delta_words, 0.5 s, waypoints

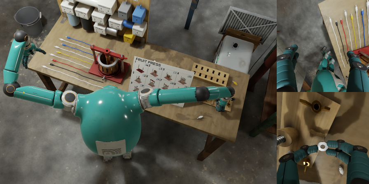R 616 1740 744, -2 100 0, 9 0 -100, 18, tips 0 -20 129, 12 17 130, -12 14 131. L -635 1456 940, 0 100 1, 72 -1 70, 126, tips 0 75 145, 12 -74 147, -12 -74 147. Base. Camera 1771, 2 90 44, 100 -3 0

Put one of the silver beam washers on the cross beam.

R left 47 up 74 away 50 ccw 6 close 15t500503499i500499499m500496498 L right 0 B500500500
